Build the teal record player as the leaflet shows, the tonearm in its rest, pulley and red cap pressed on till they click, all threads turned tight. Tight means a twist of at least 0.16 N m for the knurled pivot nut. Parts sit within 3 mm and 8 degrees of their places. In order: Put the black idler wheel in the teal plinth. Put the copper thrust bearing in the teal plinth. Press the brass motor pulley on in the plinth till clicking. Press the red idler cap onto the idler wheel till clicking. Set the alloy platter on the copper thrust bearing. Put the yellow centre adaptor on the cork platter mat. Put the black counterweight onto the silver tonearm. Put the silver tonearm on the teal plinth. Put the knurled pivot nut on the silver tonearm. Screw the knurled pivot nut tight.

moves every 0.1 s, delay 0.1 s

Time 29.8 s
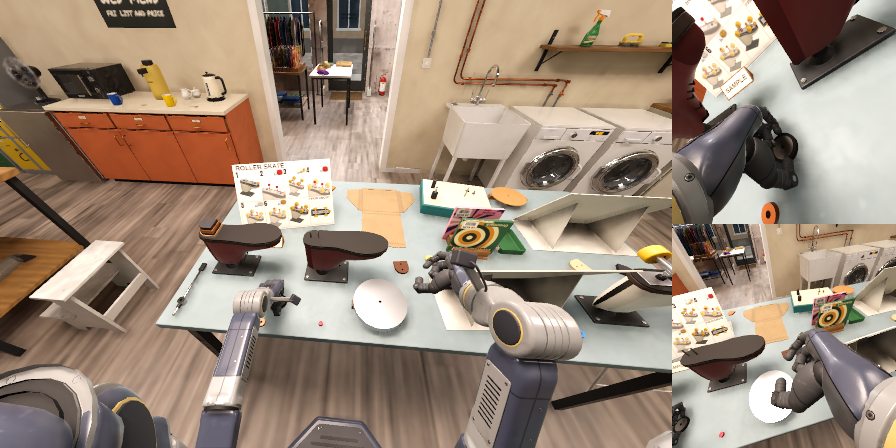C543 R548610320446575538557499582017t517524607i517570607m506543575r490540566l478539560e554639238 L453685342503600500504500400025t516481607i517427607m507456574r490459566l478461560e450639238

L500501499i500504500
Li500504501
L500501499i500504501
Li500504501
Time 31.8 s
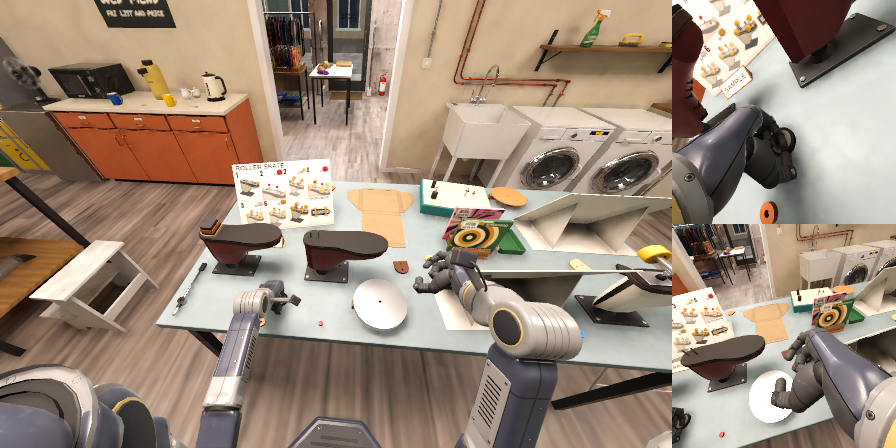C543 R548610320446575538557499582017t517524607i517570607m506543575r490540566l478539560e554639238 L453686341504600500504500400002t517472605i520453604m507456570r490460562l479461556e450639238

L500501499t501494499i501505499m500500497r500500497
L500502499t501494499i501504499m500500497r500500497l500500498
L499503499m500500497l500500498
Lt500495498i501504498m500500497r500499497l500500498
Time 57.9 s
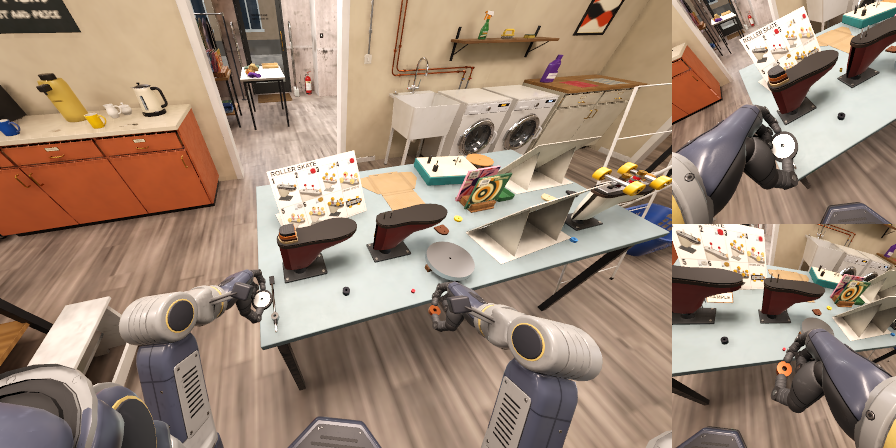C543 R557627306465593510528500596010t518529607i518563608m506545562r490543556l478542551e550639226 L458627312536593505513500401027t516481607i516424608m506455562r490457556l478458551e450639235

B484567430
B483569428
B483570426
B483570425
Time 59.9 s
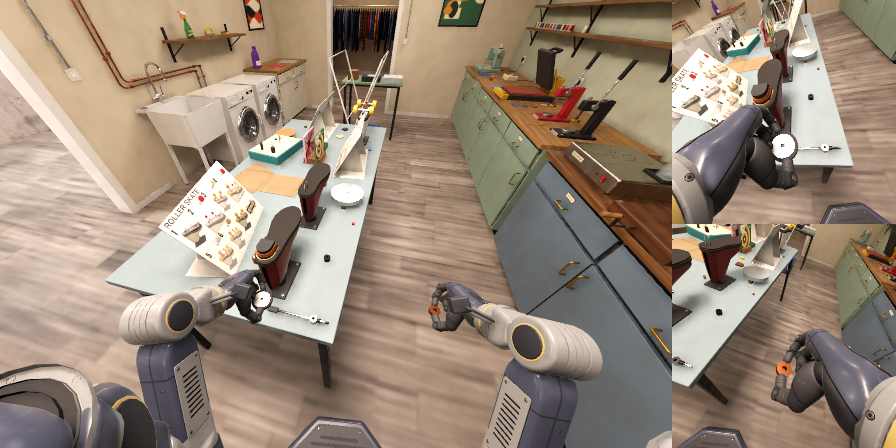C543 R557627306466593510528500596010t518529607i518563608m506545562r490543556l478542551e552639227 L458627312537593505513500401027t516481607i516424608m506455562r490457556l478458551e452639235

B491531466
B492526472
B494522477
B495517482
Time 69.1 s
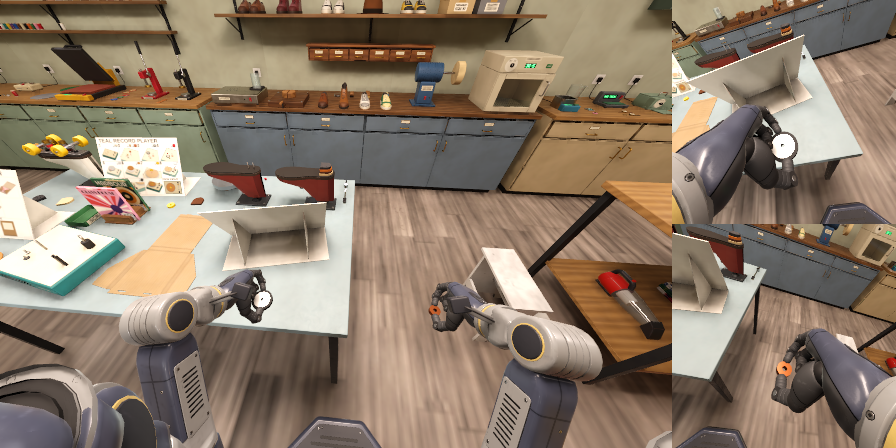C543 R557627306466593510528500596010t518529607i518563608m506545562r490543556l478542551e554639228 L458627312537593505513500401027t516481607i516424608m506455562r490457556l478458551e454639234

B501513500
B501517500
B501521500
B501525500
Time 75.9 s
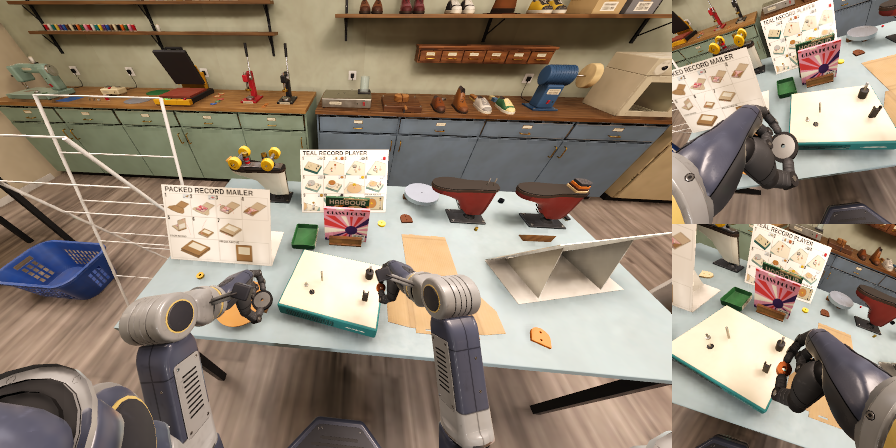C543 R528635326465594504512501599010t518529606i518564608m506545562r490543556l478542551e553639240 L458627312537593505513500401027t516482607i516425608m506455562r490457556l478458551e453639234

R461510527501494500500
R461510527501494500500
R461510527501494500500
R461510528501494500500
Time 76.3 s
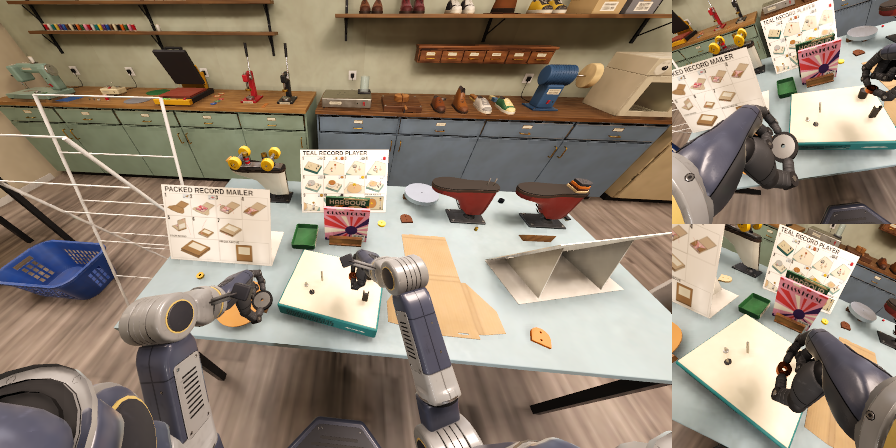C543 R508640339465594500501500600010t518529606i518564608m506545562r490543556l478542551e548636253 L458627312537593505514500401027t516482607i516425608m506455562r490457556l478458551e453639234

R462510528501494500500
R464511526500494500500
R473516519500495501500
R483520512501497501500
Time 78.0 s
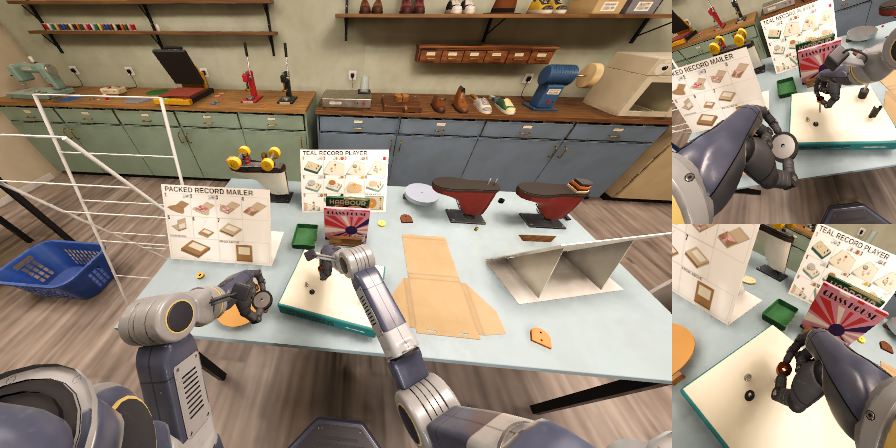C543 R489655353465594497490500600010t518529606i518564608m506545562r490543556l478542551e543632262 L458627312537593505513500401027t516482607i516425608m506455562r490457556l478458551e454639234

R500502499
R500502498501500499500
R501502499501500498500
R500502499
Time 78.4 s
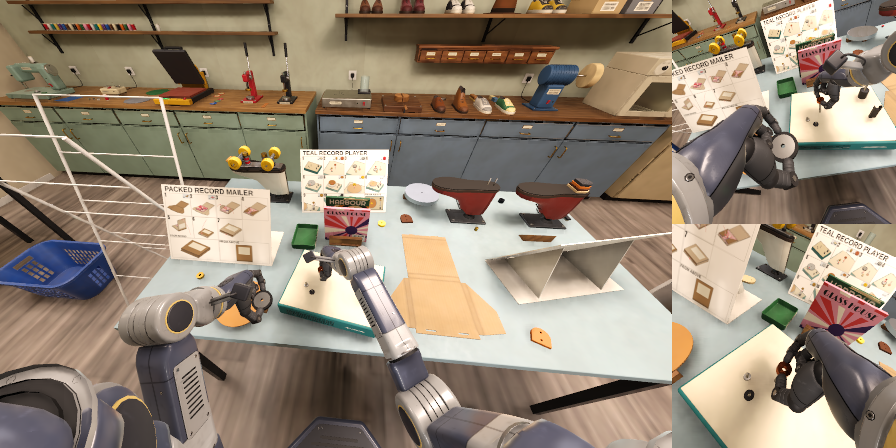C543 R489656353467594498490499600010t518529606i518564608m506545562r490543556l478542551e543632262 L458627312537593505513500401027t516482607i516425608m506455562r490457556l478458551e454639234

R500503499501500499500
R501504499
R501505498
R501505499
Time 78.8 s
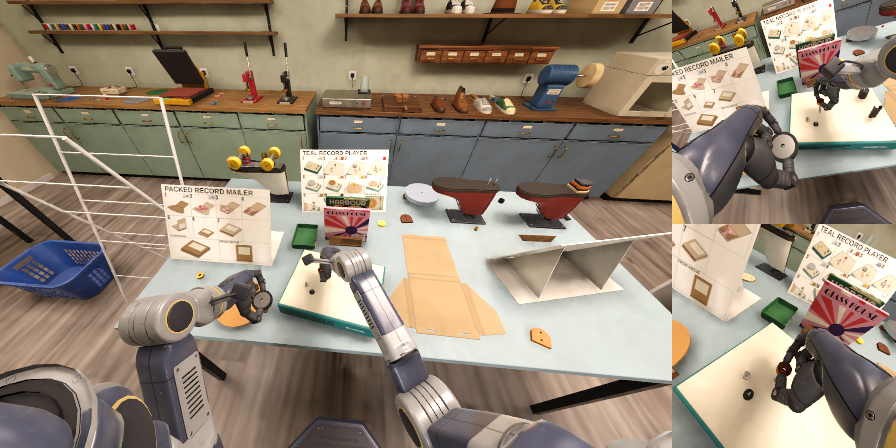C543 R489658353469595499490498599010t518529606i518564608m506545562r490543556l478542551e543633261 L458627312537593505513500401027t516482607i516425608m506455562r490457556l478458551e454639234

R500505499
R500505499
R500504499
R501504499
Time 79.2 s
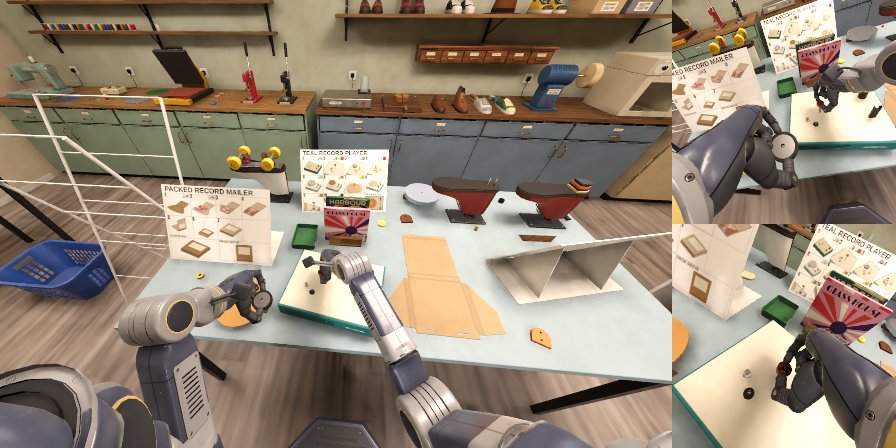C543 R489660353469595499490498600010t518529606i518564608m506545562r490543556l478542551e544633261 L458627312537593505513500401027t516482607i516425608m506455562r490457556l478458551e454639234

R501505498
R501505499
R500505499
R500504499
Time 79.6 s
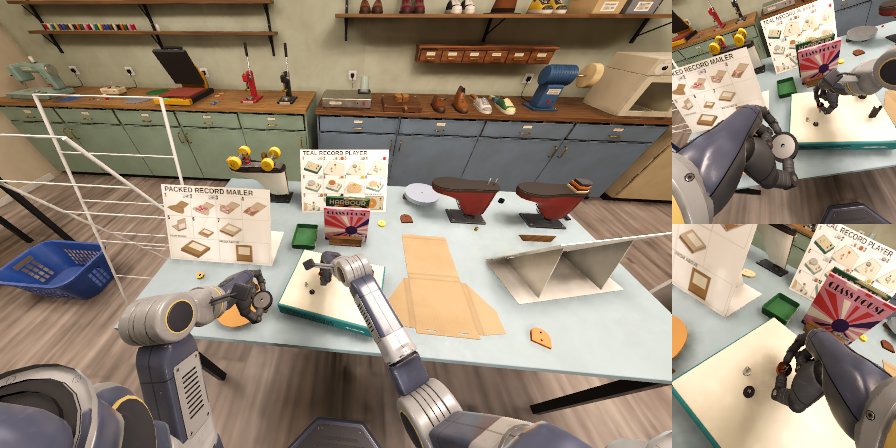C543 R489663353469595499490498600010t518530606i518564608m506545562r490543556l478542551e544633260 L458627312537593505513500401027t516482607i516425608m506455562r490457556l478458551e454639234

R500504499
R501504499
R501505499
R501505499
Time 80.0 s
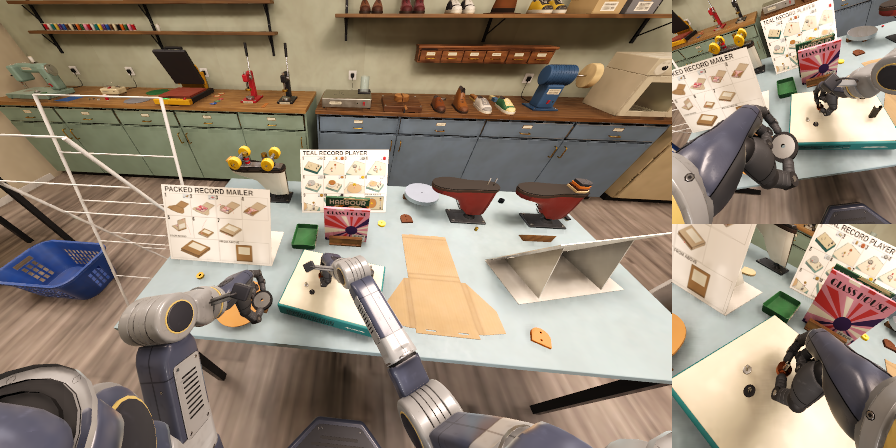C543 R489665353468595499490498599010t518529606i518564608m506545562r490543556l478542551e544633260 L458627312537593505513500401027t516482607i516425608m506455562r490457556l478458551e454639234

R500504499
R500504499
R500504499
R501505498
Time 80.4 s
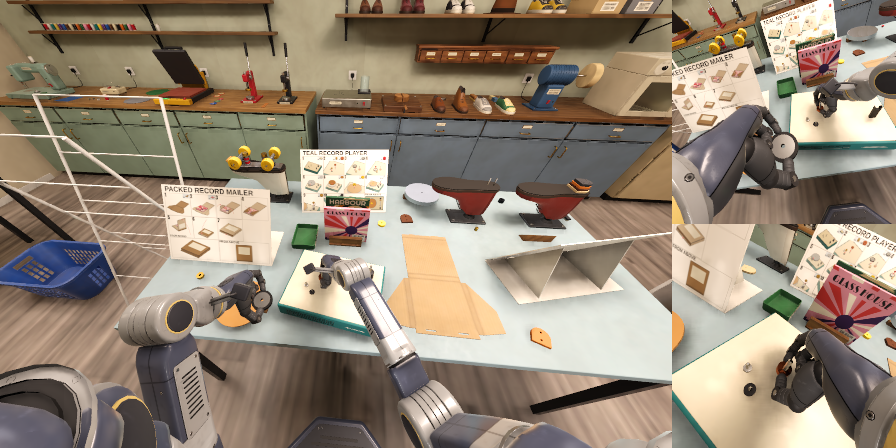C543 R489667353468595499490498600010t518530606i518564608m506545562r490543556l478542551e544634259 L458627312537593505513500401027t516482607i516425608m506455562r490457556l478458551e454639234

R501505498
R501505499
R500505499
R500504499
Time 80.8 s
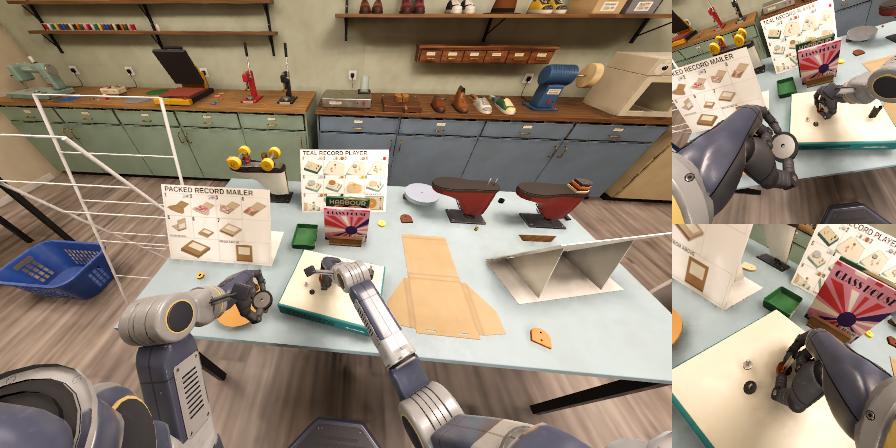C543 R489669353468595499490498600010t518530606i518564608m506545562r490543556l478542551e544634259 L458627312537593505513500401027t516482607i516425608m506455562r490457556l478458551e454639234

R500503499
hold
Rt499506498
hold
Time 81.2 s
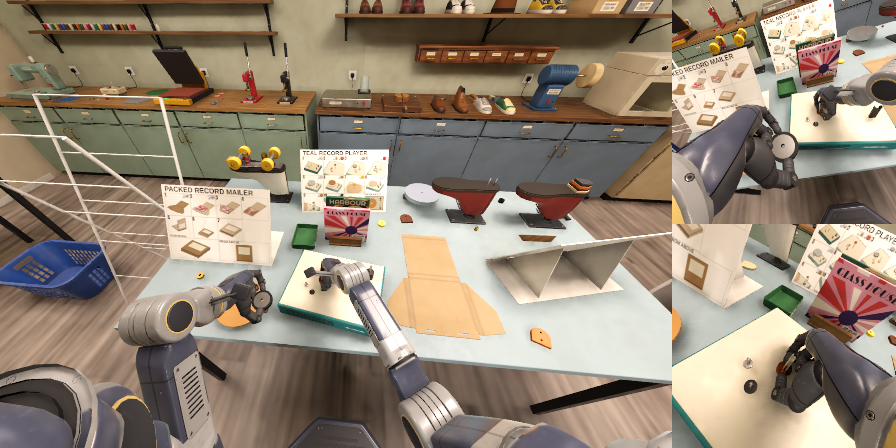C543 R489671353468595499490498600010t518530606i518564608m506545562r490543556l478542551e544634259 L458627312537593505513500401027t516482607i516425608m506455562r490457556l478458551e453639234

hold
Rt500503499i500495498
Rt501500500i500499500
Rt500498500i500502500
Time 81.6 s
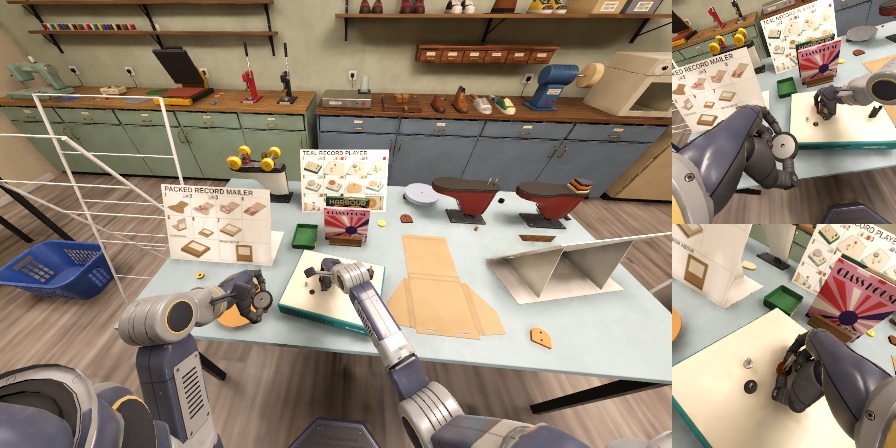C543 R489671353468595499490498600010t518529607i518564608m506545562r490543556l478542551e544634259 L458627312537593505513500401027t516482607i516425608m506455562r490457556l478458551e454639234

Rt500497500i500503500
R501500499t499496500i500504499
Ri500503500
Rm500499504r500499502l501498502
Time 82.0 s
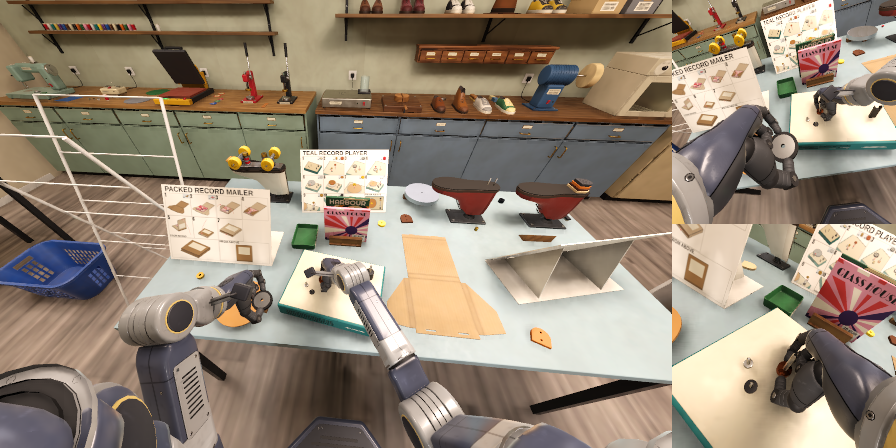C543 R489671353468595499490498600016t518525607i518568608m506545562r490543556l478542551e544634259 L458627312537593505513500401027t516482607i516425608m506455562r490457556l478458551e454639234

Rt500499500
R501494499l500499502
R500485499r500500502
R500473499m500500503r500499503l500500502
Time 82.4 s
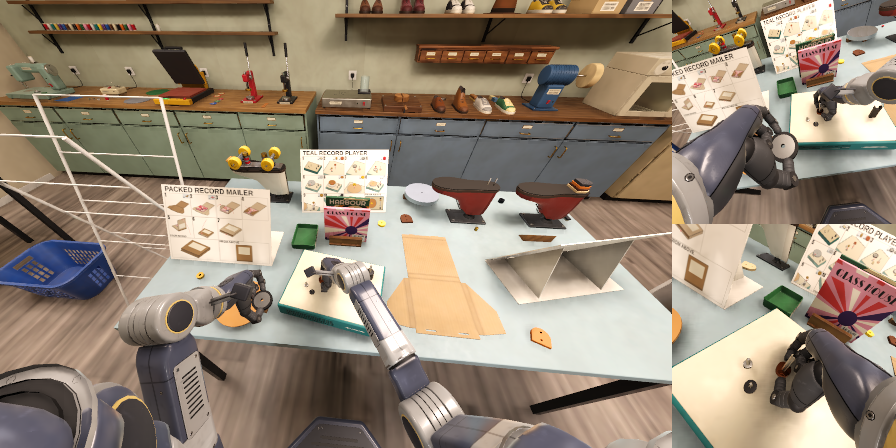C543 R489668353468595499490498600016t518525607i518568608m506544566r490542558l478541553e544634259 L458627312537593505513500401027t516482607i516425608m506455562r490457556l478458551e454639234

R500463499t499500500i499500500m500499505r500498503
R504458497t499501499i499498499m500500507r500499507l501499506
R510459492500501501500t500504499i500496498m500500504r500500504l501499504
R520467485500503501500t500501499i500499499m500500503r500500504l500499504
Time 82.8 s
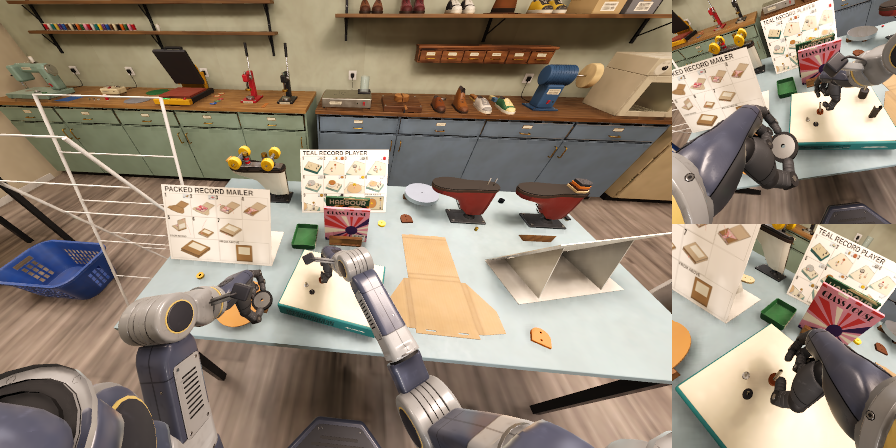C543 R491651352468595500491497600014t517526606i517567607m506544573r490540565l479539558e544633261 L458627312537593505513500401027t516482607i516425608m506455562r490457556l478458551e454639234

R532478476500505501500t500503499i500497499m500500501r500501500l500500501
R539485471500506502500t500502501i500499501m500500501r500500501l500500501
R542487470499507502500t500501500i500498500
R542487470499507501500t501504499i501496499m500500498r500500498l500500498
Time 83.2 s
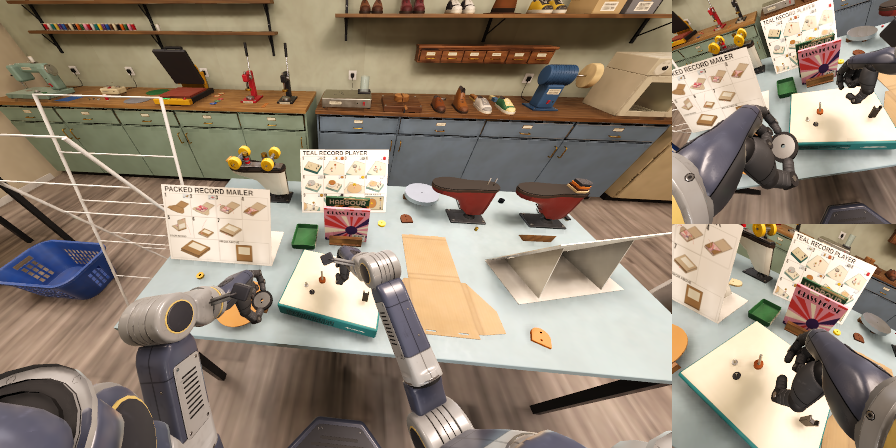C543 R506643341466594503500497600010t517529606i518565607m506543574r490540566l479539559e549637251 L458627312537593505513500401027t516482607i516425608m506455562r490457556l478458551e453639234

R541488470499506501500t500501500i500499500m500500501r499500500l501500500
R541488469499506502500t500500501i500501501r500500501l500500501
R541488469499506502500
R542488470500506501500
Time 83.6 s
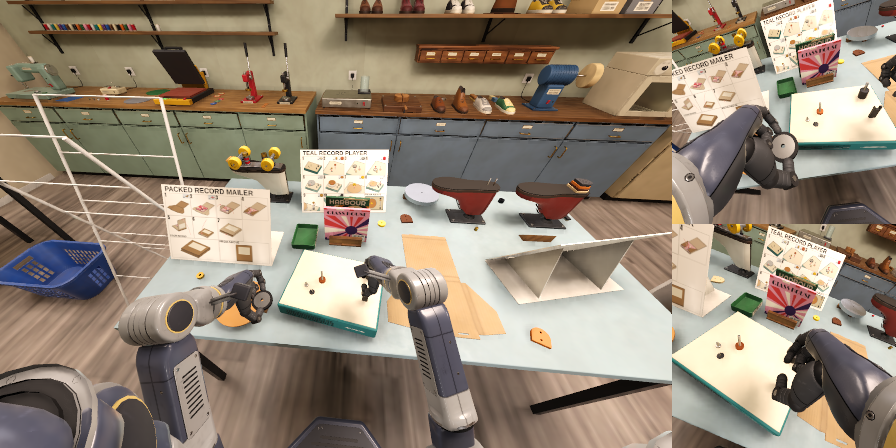C543 R524637328464593506510498599009t517529606i518565608m506543574r490540566l479539560e553639239 L458627312537593505513500401027t516482607i516425608m506455562r490457556l478458551e453639234

R542487470500507501500
R541487470499507501500
R541488470499506502500
R540488470499506502500
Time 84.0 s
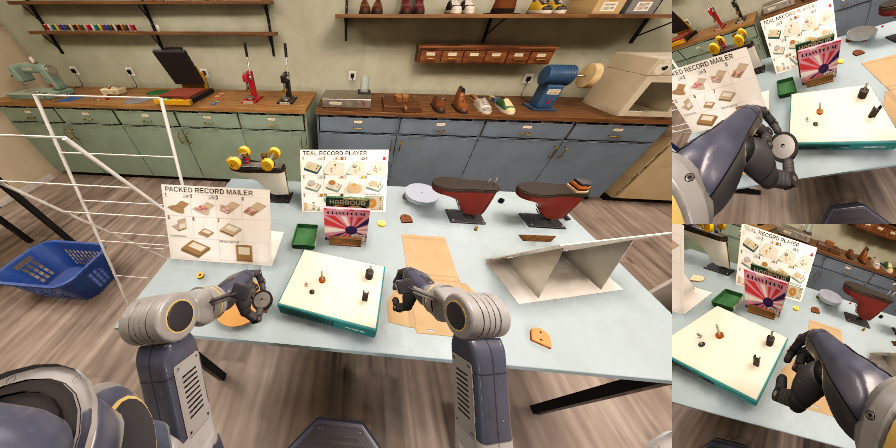C543 R540632318463592509519498598010t517529607i518565608m506543574r490540566l478539560e555639231 L458627312537593505513500401027t516482607i516425608m506455562r490457556l478458551e453639234

R538488471499506501500
R532490476500505501500
R524493482500503501500
R515495489499502500500
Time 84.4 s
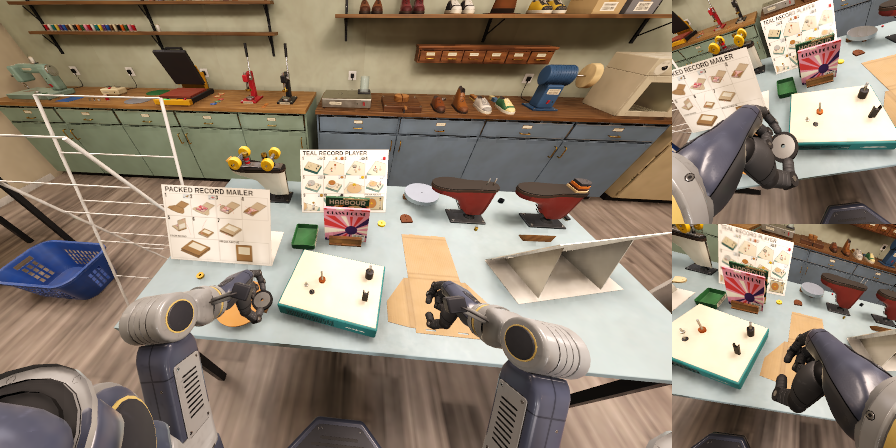C543 R556627306461591512528499596010t517529607i518565608m506543575r490540566l478539560e553638225 L458627312537593505513500401027t516482607i516425608m506455562r490457556l478458551e453639235

hold
R501500499500500500500
hold
hold
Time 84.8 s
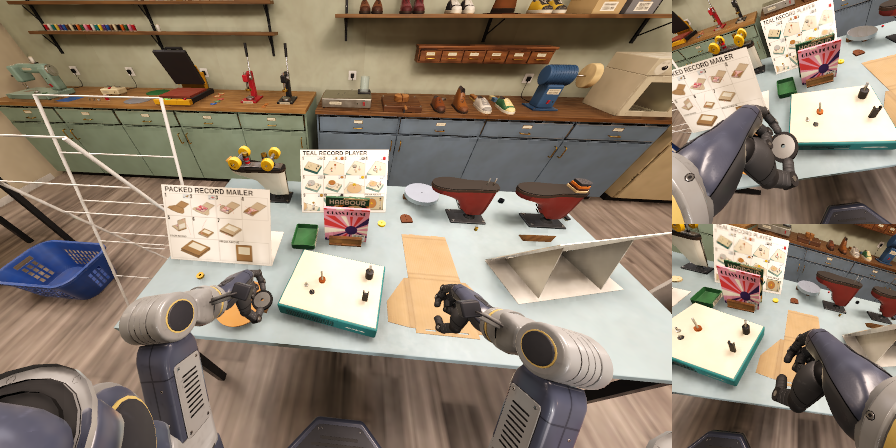C543 R558627305461591512529499596010t517529607i518565608m506543575r490540566l478539560e553638226 L458627312537593505513500401027t516482607i516425608m506455562r490457556l478458551e453639234

B502498500
B507494500
B515487500
B524480500
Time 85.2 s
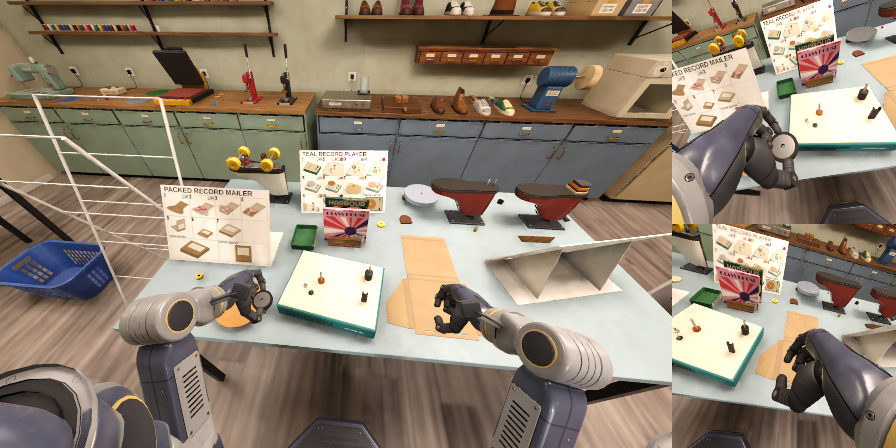C543 R558627306462592513529499596010t517529607i518565608m506543575r490540566l478539560e554639227 L458627312537593506513501401027t516482607i516425608m506455562r490457556l478458551e455639236

B532473500
B538468500
B543464500
B546461500
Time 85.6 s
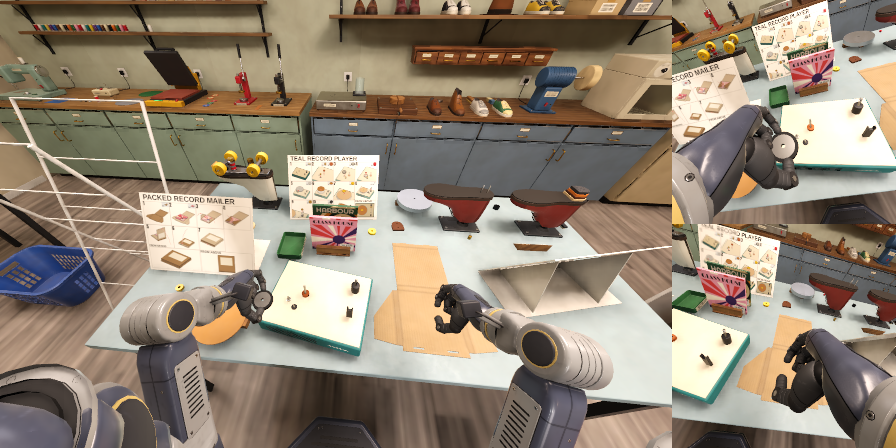C543 R558627305462591512529499596010t517529607i518565608m506543575r490540566l478539560e551638224 L458627312537593505513500401027t516482607i516425608m506455562r490457556l478458551e451639232

B549459500
R500499499 B550458500
B551457500
B549458500
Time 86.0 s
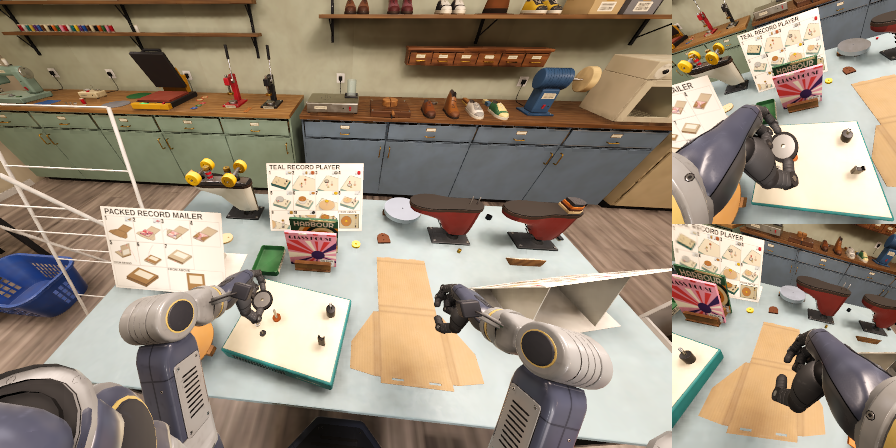C543 R558627305462592512528499596010t517529607i518565608m506543575r490540566l478539560e553638226 L458627312537593505513500401027t516482607i516425608m506455562r490457556l478458551e453639234

B547461500
B542465500
B537469500
B530474500
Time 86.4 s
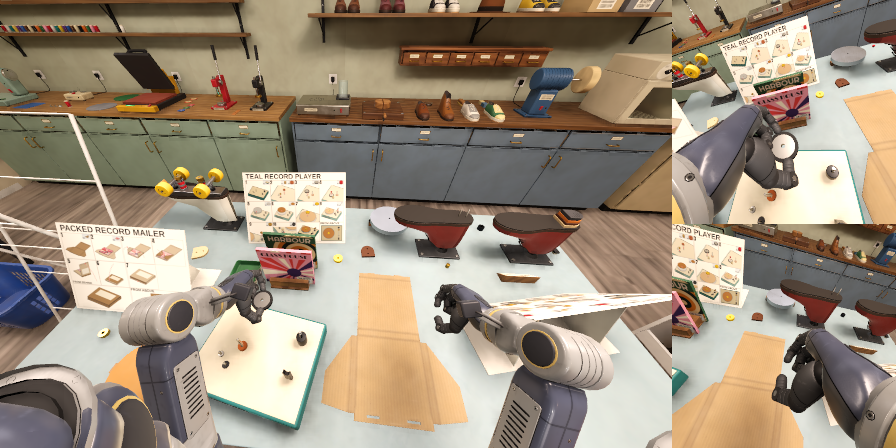C543 R557627304461591512528500596010t517529607i518565608m506543575r490540566l478539560e552638225 L458627311536593505513500401027t516482607i516425608m506455562r490457556l478458551e452638233

B524480500
B516487500
B508493500
hold
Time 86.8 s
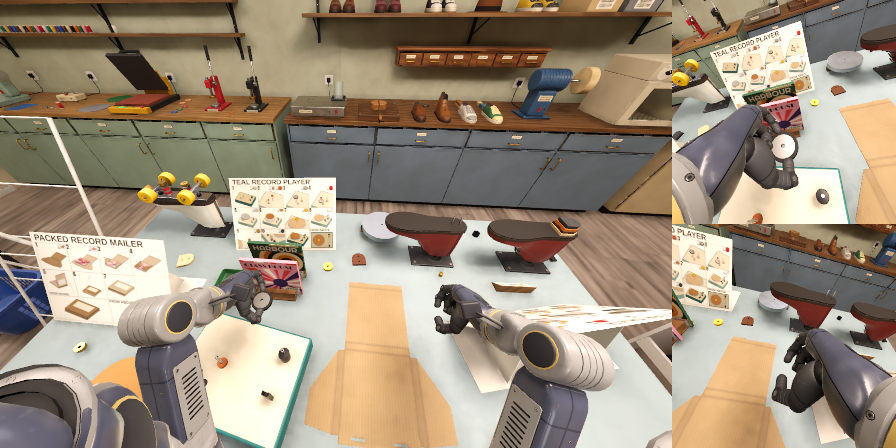C544 R557627304461591512528500596010t517529607i518565608m506543575r490540566l478539560e551638224 L457627311536593505513500401027t516482607i516425608m506455562r490457556l478458551e452638233

hold
hold
hold
hold
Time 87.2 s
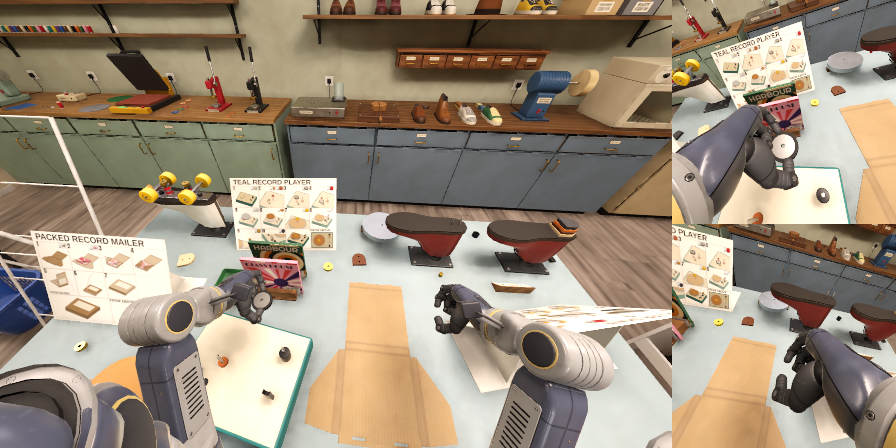C543 R558627305462592512529499596010t517529607i518565608m506543575r490540566l478539560e553639226 L458627312537593505514500401027t516482607i516425608m506455562r490457556l478458551e454639235

hold
hold
hold
R504504506500504500500
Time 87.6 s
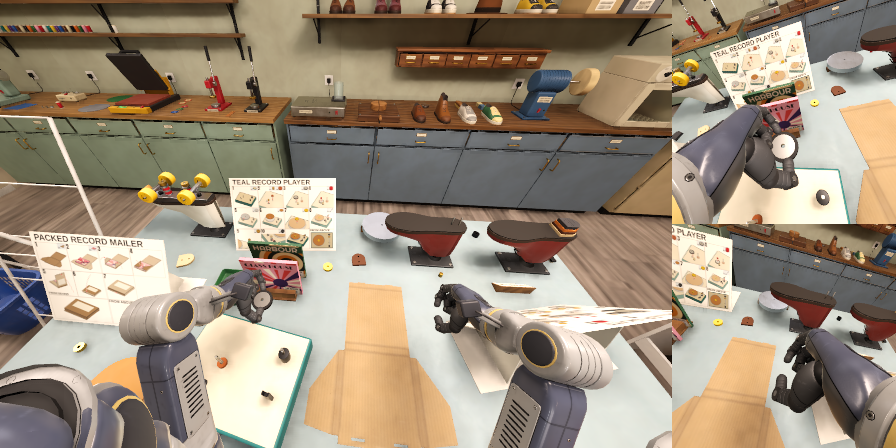C543 R558627305461591512528499596010t517529607i518565608m506543575r490540566l478539560e552638226 L458627312537593505513500401027t516482607i516425608m506455562r490457556l478458551e453639234

R509511516500509500500
R513516526500513500500
R517520532501516500500
R519521534501517500500
